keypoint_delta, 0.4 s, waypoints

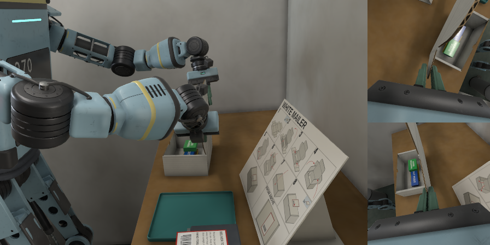R 23 346 833, 14 70 71, 99 -3 -16, 2. L 58 329 1129, 9 95 -31, -99 6 -10, 12. Base. Camera 497, -3 33 94, 100 9 0

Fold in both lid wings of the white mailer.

R500500500495500501504500500 L500500500508499501491500499
